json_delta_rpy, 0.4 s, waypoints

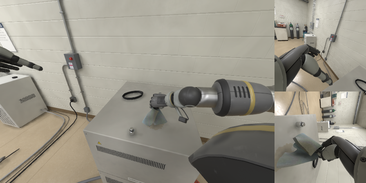R 430 -339 155, 55 -38 -74, 61 79 4, 0, tips 24 47 99, 18 54 107, 4 40 104, -10 40 102, -23 41 92. L 538 83 402, 51 -61 -61, -81 -59 -9, 81, tips 13 10 103, 18 -89 104, 3 -89 105, -11 -90 102, -24 -88 86. Camera 117 -46 476, 76 -44 -48, -50 -86 0

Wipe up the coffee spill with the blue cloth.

{"right": {"position": {"x": 67.4, "y": 63.8, "z": 27.3}, "rotation": {"roll": 0.3, "pitch": 0.3, "yaw": -0.1}, "thumb": {"thumb_x": -9.0, "thumb_y": 5.5, "thumb_z": -2.0}, "index": {"index_x": -0.7, "index_y": -18.5, "index_z": -6.3}, "middle": {"middle_x": 0.1, "middle_y": -1.6, "middle_z": -0.9}, "ring": {"ring_x": 0.0, "ring_y": -0.1, "ring_z": 0.0}, "little": {"little_x": 0.2, "little_y": 1.0, "little_z": 0.0}}, "left": {"position": {"x": 0.7, "y": 0.1, "z": -0.1}, "rotation": {"roll": -0.1, "pitch": 0.4, "yaw": 0.1}}}
